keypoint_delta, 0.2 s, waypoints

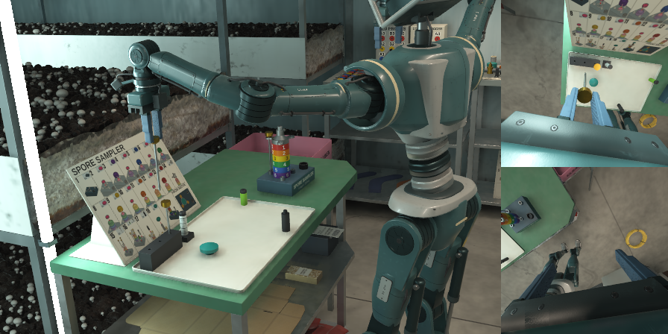R 454 337 2135, 0 100 0, 72 0 70, 110. L -270 440 1501, 0 100 1, 52 -1 86, 25. Base. Camera 1653, -2 34 94, 100 6 0

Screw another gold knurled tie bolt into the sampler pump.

R500500500 L513500517502500492499500509 B500500500
